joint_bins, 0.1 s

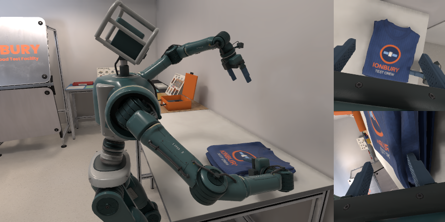R joints 47 41 -54 63 -48 75 -4, 520 -169 88, -3 94 -34, 0 -34 -94, 60. L joints 124 15 -97 74 -85 84 63, 575 44 439, 53 -2 -85, 6 -100 6, 110. Torso joints 422. Base. Camera 30 -895 581, 18 94 -28, 98 -19 -1

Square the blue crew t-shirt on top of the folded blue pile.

128 128 128 128 128 128 128 139 128 128 128 128 128 128 128 255 128 128 128 128
